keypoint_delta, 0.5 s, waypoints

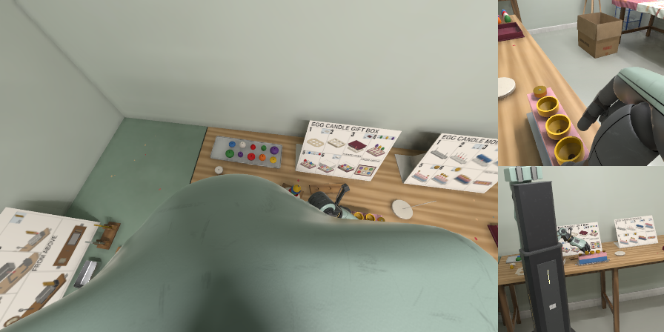R 441 755 124, 45 82 34, 60 0 -80, 30, tips 20 22 149, 20 88 150, 8 54 78, -14 51 69. Base. Camera 1684, 0 90 44, 100 0 0

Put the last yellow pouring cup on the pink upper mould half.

R480485485496500505504500495t500495500i500507500m500498512r501498510 B500500500
